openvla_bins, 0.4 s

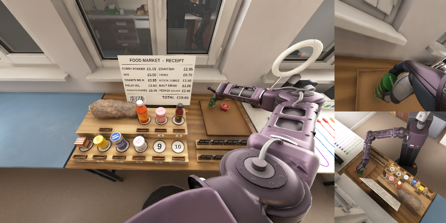R 312 -77 749, -14 51 85, 67 -58 46, 36, tips 13 15 104, 20 63 105, 5 63 105, -8 34 49, -18 33 44. Base. Head -28 51. Camera 639, 0 -63 -77

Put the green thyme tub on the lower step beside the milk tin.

108 160 80 128 92 84 67 128 128 128 128 128 128 128 128 128 128 129 127 128 129 127 128 128 128 128 128
